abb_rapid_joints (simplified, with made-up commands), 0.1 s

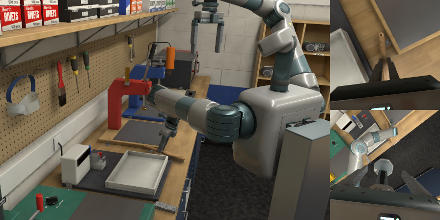R joints 143 11 -95 82 141 -102 75, 442 20 1565, 0 0 -100, 0 -100 0, 128. L joints 88 -1 -125 62 85 -58 -84, 753 13 940, 28 14 -95, 44 -90 0, 19. Torso joints 877. Camera -625 971 1782, 77 -54 -33, -56 -83 6
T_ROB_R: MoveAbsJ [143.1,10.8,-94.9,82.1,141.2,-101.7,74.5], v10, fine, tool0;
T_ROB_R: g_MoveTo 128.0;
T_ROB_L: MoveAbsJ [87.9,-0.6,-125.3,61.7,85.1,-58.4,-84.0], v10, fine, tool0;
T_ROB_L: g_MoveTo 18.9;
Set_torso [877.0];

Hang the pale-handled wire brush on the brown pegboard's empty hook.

T_ROB_L: MoveAbsJ [88.9,-0.1,-124.9,62.8,85.3,-59.0,-83.8], v50, fine, tool0;
T_ROB_L: g_MoveTo 0.2;
